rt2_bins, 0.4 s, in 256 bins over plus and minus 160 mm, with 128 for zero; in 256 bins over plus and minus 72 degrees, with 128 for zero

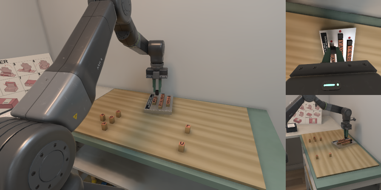R 735 -131 85, 0 0 -100, 0 -100 0, 17. Camera -87 -232 423, 89 20 -41, 20 -98 -4

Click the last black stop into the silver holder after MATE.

0 129 132 125 128 128 127 255
